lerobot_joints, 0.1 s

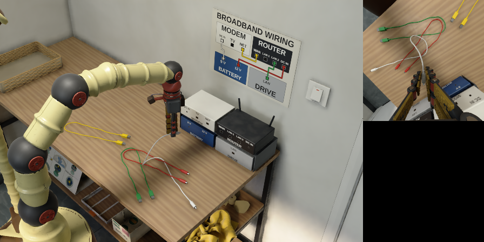R joints -16 4 35 71 -1 70 30, 602 156 156, 0 -2 -100, 25 97 -1, 11. Torso joints 32. Camera 24 -1048 1277, 36 69 -62, 89 -45 0
{"j1.pos": -15.5, "j2.pos": 3.6, "j3.pos": 34.8, "j4.pos": 71.1, "j5.pos": -0.8, "j6.pos": 70.4, "j7.pos": 30.4, "grip.pos": 8, "t1.pos": 32.4}

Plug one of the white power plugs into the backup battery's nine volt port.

{"j1.pos": -19.0, "j2.pos": 8.9, "j3.pos": 33.1, "j4.pos": 66.4, "j5.pos": -0.5, "j6.pos": 71.2, "j7.pos": 21.7, "grip.pos": 0, "t1.pos": 32.4}
